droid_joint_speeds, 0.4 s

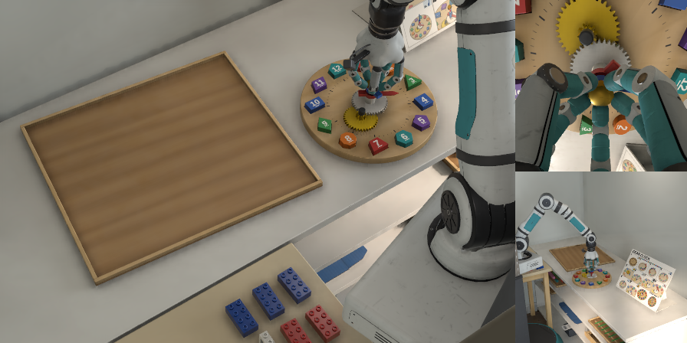R joints 39 29 109 0 41 21, 452 -318 93, 0 0 -100, 50 -86 0, 21, tips 0 -19 146, 18 -6 146, 11 15 146, -11 14 146, -17 -6 146. Torso joints 625. Base. Camera -101 772 1316, 38 -48 -79, -77 -64 2

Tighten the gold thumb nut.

[0.00, 0.00, -0.01, 0.00, 0.00, 1.97, 0.96, 0.000, 0.002, -0.001, 0.000, 0.000, 0.000, 0.000, 0.000, 0.000, 0.003, -0.001, 0.000, 0.000, 0.000, 0.000, 0.000, 0.000, 0.000, 0.000]
